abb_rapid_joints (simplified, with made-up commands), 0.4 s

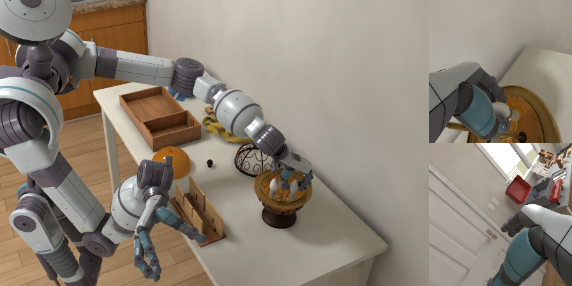R joints 30 -1 22 133 -63 -81 101, 489 -586 480, 69 -68 -25, -70 -72 0, 119, tips 21 -14 152, 30 130 154, 6 130 155. L joints 84 16 -87 68 40 -76 65, 866 8 180, -3 16 -99, -99 -15 1, 28, tips 22 -35 153, 33 -84 154, 9 -84 154. Torso joints 561. Base. Camera 558 -1369 1379, 1 80 -59, 100 1 2
T_ROB_R: MoveAbsJ [30.0,-0.9,22.0,133.5,-63.4,-81.4,101.1], v10, fine, tool0;
T_ROB_R: g_MoveTo 119.0;
T_ROB_R: Set_thumb [21.3,-13.6,151.9];
T_ROB_R: Set_index [30.0,129.6,153.6];
T_ROB_R: Set_middle [5.7,130.2,154.5];
T_ROB_L: MoveAbsJ [84.0,15.5,-86.8,68.5,40.1,-75.6,65.2], v10, fine, tool0;
T_ROB_L: g_MoveTo 28.1;
T_ROB_L: Set_thumb [21.7,-35.2,152.8];
T_ROB_L: Set_index [33.2,-83.5,154.4];
T_ROB_L: Set_middle [9.0,-83.8,154.2];
Set_torso [561.2];
Set_base [0.0,0.0,0.0];

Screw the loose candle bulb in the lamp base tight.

T_ROB_R: MoveAbsJ [29.8,-0.9,21.8,133.6,-63.5,-81.4,101.1], v10, fine, tool0;
T_ROB_L: MoveAbsJ [83.7,0.6,-82.2,44.6,39.2,-98.2,93.6], v300, fine, tool0;
T_ROB_L: g_MoveTo 25.3;
T_ROB_L: Set_thumb [21.8,-34.8,152.7];
T_ROB_L: Set_index [33.2,-80.1,154.4];
T_ROB_L: Set_middle [9.1,-81.9,154.3];
Set_base [0.0,0.2,0.0];
